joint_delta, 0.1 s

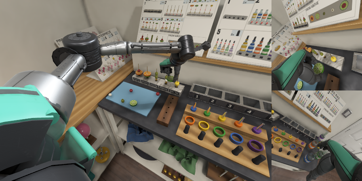R joints 72 56 -41 132 61 -103 58, 441 -176 281, 0 0 -100, 100 0 0, 96, tips 15 -12 123, 21 106 124, 4 106 125, -13 107 122, -28 104 102. L joints 101 45 -99 90 56 -89 107, 607 269 151, 6 -4 -100, -53 -85 1, 24, tips 15 -19 124, 15 -72 125, 6 -44 69, -10 -40 61, -21 -40 55. Torso joints 235. Base. Head 41 35. Camera 126 57 514, 53 53 -66, 65 -76 -9

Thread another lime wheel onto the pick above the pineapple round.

R496501498500497504500500 L492431506389503523465485t500495499i501504500m500500500r500500500l500500500 T502 B500500500
